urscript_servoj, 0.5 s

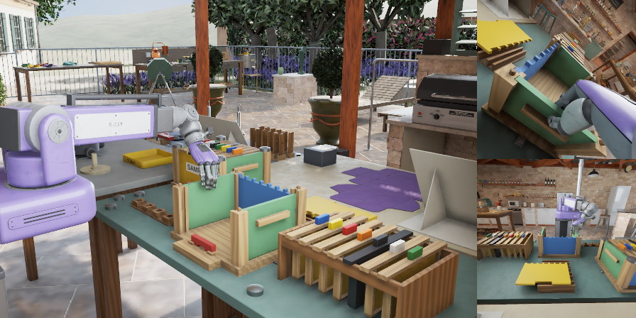R joints -15 84 57 -35 -95 105, 577 30 936, -2 1 -100, -1 -100 -1, 7, tips 15 40 123, 21 61 123, 4 62 125, -12 68 119, -28 70 108. Torso joints 691. Base. Camera -298 -1147 1398, 62 74 -25, 76 -65 0
servoj([-0.2638, 1.4722, 0.057, -0.6106, -1.6664, 1.8376])
rq_move(236)
set_thumb([0.015, 0.040, 0.123])
set_index([0.021, 0.061, 0.123])
set_middle([0.004, 0.062, 0.125])
set_ring([-0.012, 0.068, 0.119])
set_little([-0.028, 0.070, 0.108])
set_torso([0.691])
set_base([0.000, 0.000, 0.0000])

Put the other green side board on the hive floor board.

servoj([-0.2635, 1.4681, 0.057, -0.6104, -1.6627, 1.8397])
rq_move(175)
set_thumb([0.019, 0.022, 0.124])
set_index([0.020, 0.067, 0.124])
set_middle([0.004, 0.068, 0.125])
set_ring([-0.012, 0.069, 0.119])
set_little([-0.028, 0.071, 0.108])
